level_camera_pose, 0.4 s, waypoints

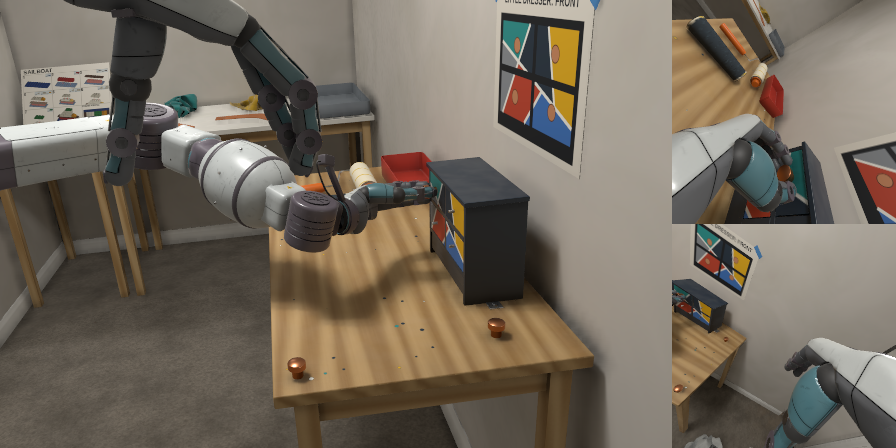R -110 122 458, 0 100 0, 99 0 10, 119, tips 21 -14 152, 30 130 154, 6 130 155. L 138 383 1062, 99 -1 12, 11 -32 -94, 26, tips 22 -35 153, 34 -81 154, 9 -83 155. Base. Camera 536, -3 38 93, 100 7 0
R473531365500600500599500510119t500500500i500500500m500500500 L535596516599499512511468406026t500500500i500500500m500500500 B500500500

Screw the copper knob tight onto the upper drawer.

L534596515599500511504409460028t499502500i500499500m500501500
